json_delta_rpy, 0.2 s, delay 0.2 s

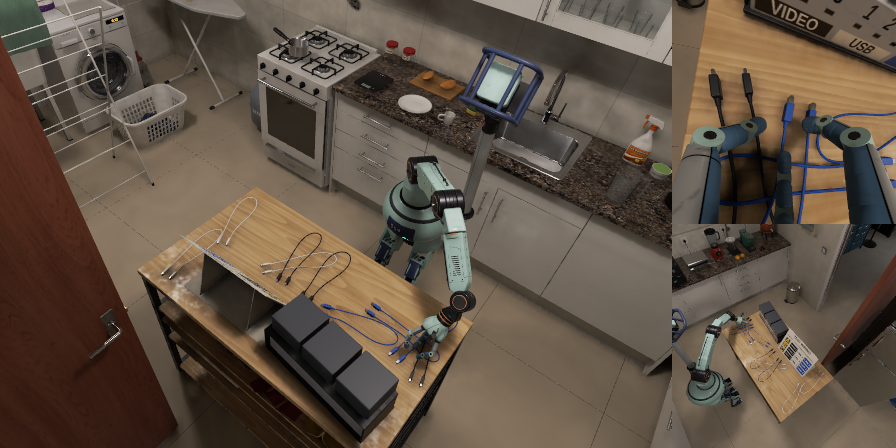R 594 392 49, 58 -25 -78, -40 -91 0, 46, tips 0 -31 147, 27 16 147, -26 15 147. Base. Camera 1502 632 1574, -57 -40 -72, -62 78 6

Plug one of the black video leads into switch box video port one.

{"arm": {"position": {"x": 18.5, "y": -11.9, "z": -8.9}, "rotation": {"roll": -0.9, "pitch": 0.5, "yaw": -2.0}, "grip": 0.24, "thumb": {"thumb_x": 0.0, "thumb_y": 2.5, "thumb_z": 0.0}, "index": {"index_x": -2.6, "index_y": -1.6, "index_z": 0.0}, "middle": {"middle_x": 2.6, "middle_y": -1.6, "middle_z": 0.0}}}
